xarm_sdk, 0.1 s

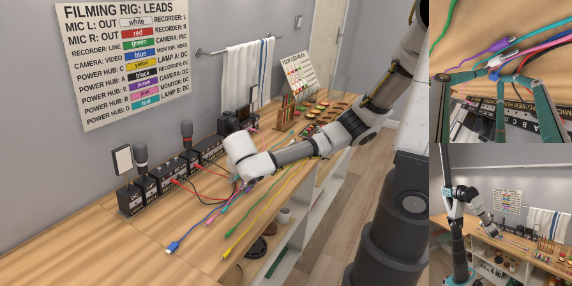R 492 -210 14, 33 -58 -74, 89 46 3, 21, tips 0 -37 200, 5 4 199, -6 3 200. Base. Camera 48 555 600, 52 -72 -46, -81 -59 0
arm.set_servo_cartesian([492.0, -209.8, 14.3, 177.4, 42.0, 115.8])
arm.set_gripper_position(102)
arm.move_thumb(0.0, -37.4, 199.5)
arm.move_index(5.3, 3.7, 199.5)
arm.move_middle(-6.0, 3.5, 199.8)
base.move(0.0, 0.0, 0.0)

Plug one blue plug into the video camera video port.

arm.set_servo_cartesian([491.7, -209.4, 11.2, 177.4, 41.9, 115.9])
arm.set_gripper_position(98)
arm.move_thumb(0.0, -37.3, 199.6)
arm.move_index(6.1, 2.6, 200.2)
arm.move_middle(-5.7, 2.8, 199.6)
base.move(-0.1, 0.0, 0.0)
